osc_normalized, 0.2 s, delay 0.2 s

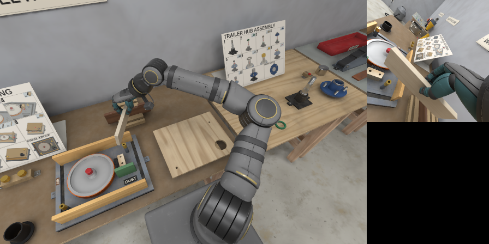R 494 141 1003, 12 11 -99, 41 90 15, 7, tips 13 29 104, 17 49 105, 4 49 105. Base. Camera 9 127 1483, 57 -26 -78, -41 -91 0

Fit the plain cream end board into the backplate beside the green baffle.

[-0.184, 0.014, -0.118, 0.025, -0.013, 0.200, 1.00, 0.000, 0.000, 0.000, 0.000, 0.000, 0.000, 0.000, 0.000, 0.000, 0.000, 0.000, 0.000]
